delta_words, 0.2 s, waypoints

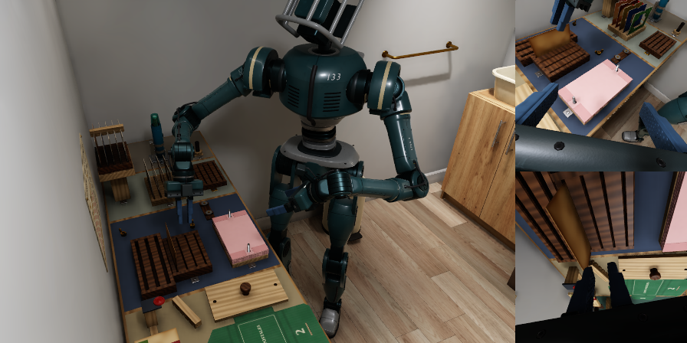R -231 822 985, 1 87 -49, 91 19 36, 19. L 63 758 987, -73 57 38, 50 7 86, 110. Base. Camera 980, 0 55 84, 100 1 0

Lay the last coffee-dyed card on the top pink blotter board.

R left 46 down 12 near 19 tipaway 4 tipright 10 L right 0 B500500500
